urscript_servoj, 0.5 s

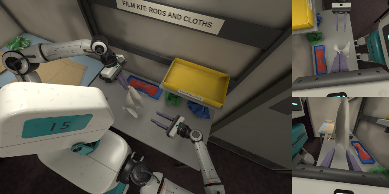R joints 66 92 -78 123 156 -47 -85, 367 -182 199, 18 92 -36, 98 -20 -1, 48. L joints 151 20 -121 90 -23 75 -39, 391 9 378, 0 -33 -94, -100 1 0, 2. Torso joints 325. Base. Camera 77 -259 973, 44 22 -87, 43 -90 -1
servoj([1.1536, 1.6143, -1.3693, 2.1385, 2.7175, -0.8231, -1.4835]) # right
rq_move(160) # right
servoj([2.6331, 0.3404, -2.1138, 1.5633, -0.3991, 1.3092, -0.6775]) # left
rq_move(251) # left
set_torso([0.325])
set_base([0.000, 0.000, 0.0000])

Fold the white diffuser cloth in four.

servoj([1.1566, 1.6149, -1.3660, 2.1397, 2.7155, -0.8251, -1.4771]) # right
servoj([2.6342, 0.3397, -2.1125, 1.5593, -0.3975, 1.3129, -0.6788]) # left
rq_move(248) # left
set_torso([0.324])
set_base([0.000, 0.000, -0.0004])
